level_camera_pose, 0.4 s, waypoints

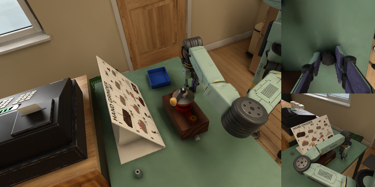R 149 650 669, 0 100 0, 96 0 29, 28. Base. Camera 672, -12 69 72, 98 17 0
R537662417500600500596500529028 B500500500

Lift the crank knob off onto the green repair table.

R537662417500600500595500530042 B500501500
